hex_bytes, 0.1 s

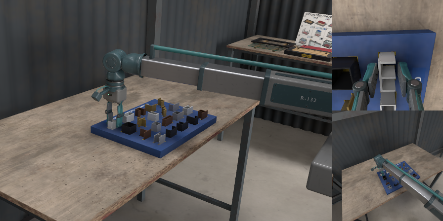R -152 566 1341, 0 100 0, -84 0 54, 31. Base. Camera 1465, 2 36 93, 100 -6 0

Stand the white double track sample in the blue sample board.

7FF7FF7A7800800800AD9800800800
